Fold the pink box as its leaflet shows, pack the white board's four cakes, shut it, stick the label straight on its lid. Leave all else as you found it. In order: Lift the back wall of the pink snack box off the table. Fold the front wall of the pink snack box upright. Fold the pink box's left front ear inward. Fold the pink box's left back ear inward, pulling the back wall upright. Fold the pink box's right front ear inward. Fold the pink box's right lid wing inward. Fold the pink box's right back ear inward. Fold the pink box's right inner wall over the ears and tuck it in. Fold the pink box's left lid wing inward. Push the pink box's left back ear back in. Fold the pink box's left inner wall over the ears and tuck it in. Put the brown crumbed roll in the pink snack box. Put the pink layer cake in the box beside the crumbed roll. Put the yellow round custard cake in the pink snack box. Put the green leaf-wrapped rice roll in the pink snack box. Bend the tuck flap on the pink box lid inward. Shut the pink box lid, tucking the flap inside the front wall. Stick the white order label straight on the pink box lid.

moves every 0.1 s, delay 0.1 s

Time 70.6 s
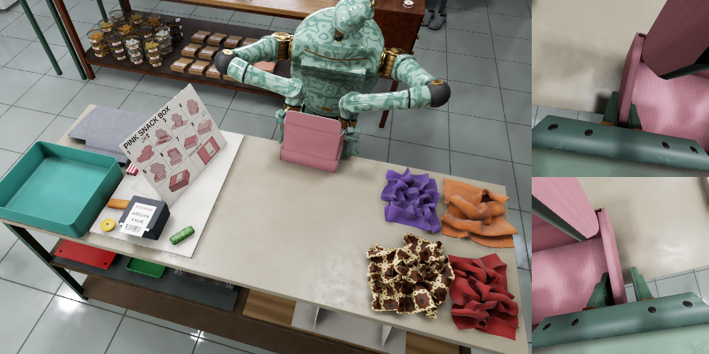C552 R514775514486591460405499530035e456715563 L565776495488591460405501530009e643712513

R500455515498500500500
R493453520495500499500
R485456524493500499500 L501502499
R473465523494499499500 L501500499
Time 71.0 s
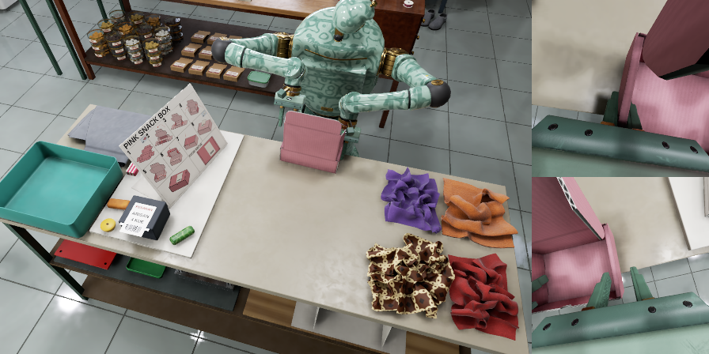C552 R513756521487588455405501530035e453706570 L565776495488591460405500530009e642712513

R463472520497498499500 L501497499
R454481518501496499500 L500493499
R448486516504495500500 L500489499
R446492516506494501500 L501490495
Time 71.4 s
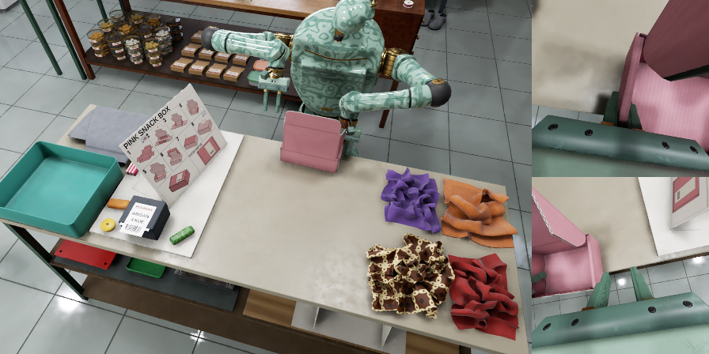C552 R496746529491587452403504526035e441706589 L566774494488591460405501530009e643711513

R445494517505493501500 L502493490
R446495520503493501500 L502497485500499500500
R446496521501493501500 L503498481
R447497522500493501500 L503500480
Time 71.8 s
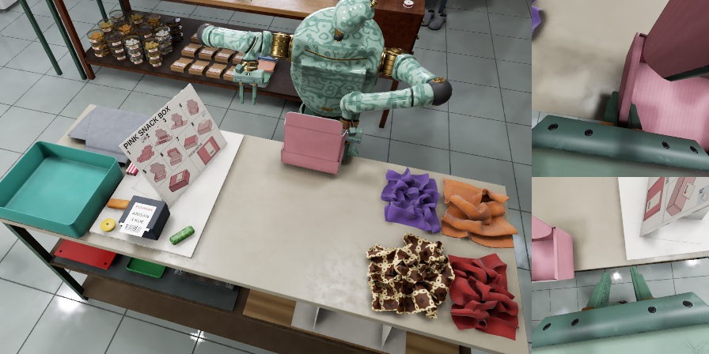C552 R474743536495590456401502516035e434715611 L566772489489591460404501529009e643710513

R447497523498493502500 L503500479499499501500
R447497524497493502500 L503500480499498501500
R447498524496493502500 L504500480
R447498524495493502500 L504500480500499500500
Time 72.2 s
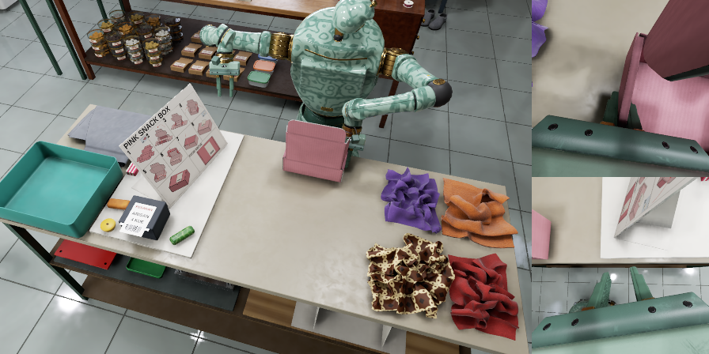C552 R452741546498588452400501505035e433727630 L567772480489591459404501527009e644712513

R448498523494493503500 L503500480500499500500
R447498524494493503500e509520523 L502501484
R448498524495493503500 L502502488
R448498525495493503500 L501504493e499499500
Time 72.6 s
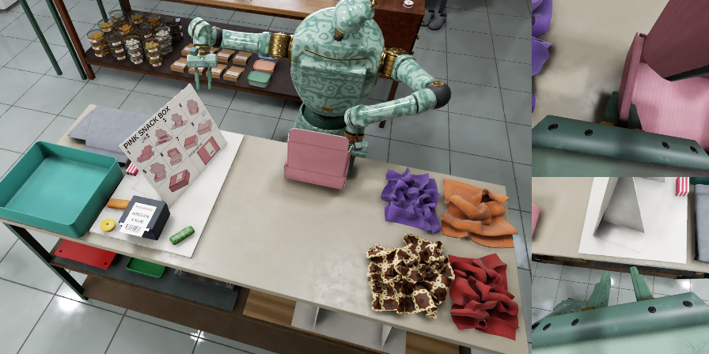C552 R430740556502583445400498494035e436737643 L568773473490591459404501527009e643713513

R448499525496494503500 L501505497e500500500
R448499526496494504500 L500505500
R452499524497494504500 L500505500
R470500516 L500503501
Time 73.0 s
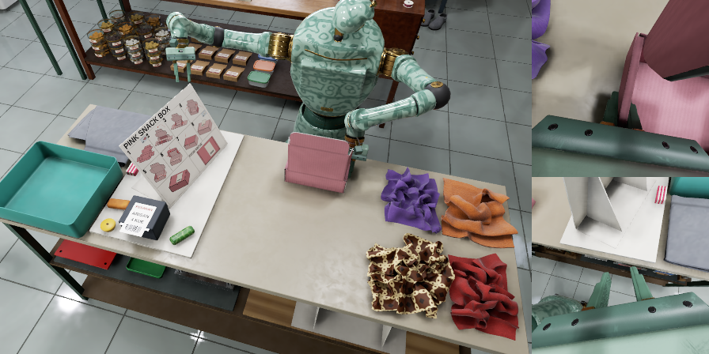C552 R409739566504580440402493484035e438739647 L569775471490591459404501526009e643714512

R488500506
R498500501500500501500
hold
hold
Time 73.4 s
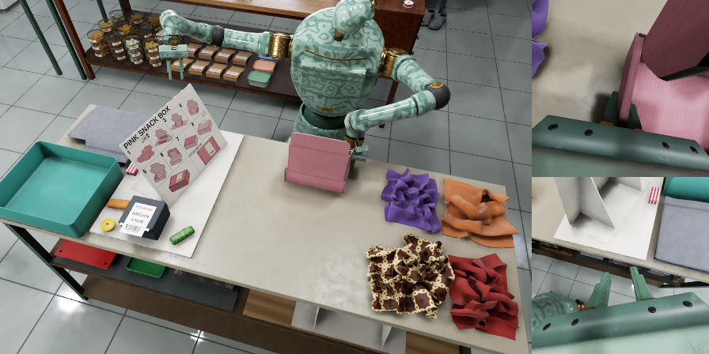C552 R403740569505579439402492482035e438738648 L569776471490591459404501526009e643714512

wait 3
R501499500 L501499501
hold
hold
R500499501
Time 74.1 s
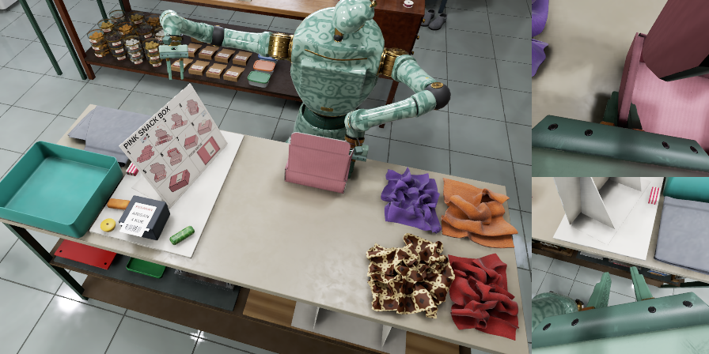C552 R403739569504579439402491482035e438738648 L569775471490591459404501526009e643714512

hold
L501498501500500500521
L501497501
L501493503
L501488506
L503481509
